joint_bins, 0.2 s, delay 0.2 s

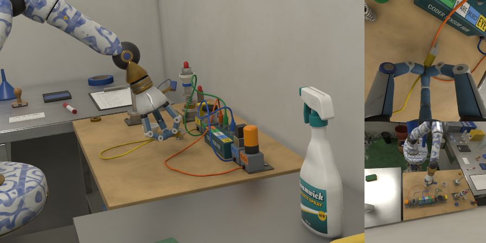R joints -60 41 -48 106 30 30 92, 562 159 50, 35 -11 -93, -4 -99 10, 2, tips 0 -11 132, 6 7 130, -7 4 130. Torso joints 565. Base. Camera 353 -1364 535, 16 95 -28, 98 -19 -9

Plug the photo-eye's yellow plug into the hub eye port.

126 118 127 140 151 107 150 0 128 132 125 125 126 125 131 126 125 128 128 128 128
